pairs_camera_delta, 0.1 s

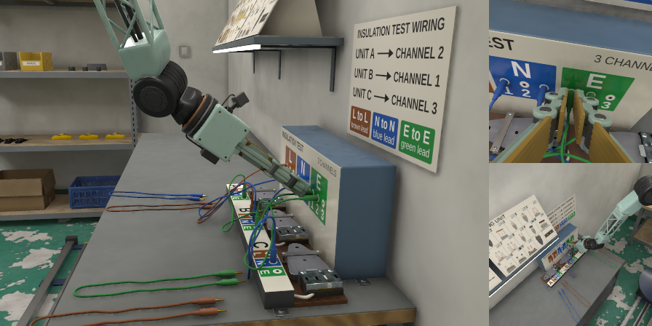R 109 45 898, 79 55 27, 16 24 -96, 10. Base. Camera 404, 1 -97 -24

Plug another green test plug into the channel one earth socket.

position x=+14 y=+2 z=+2 rotation rx=+0.2 ry=-0.1 rz=-0.5 grip=-10
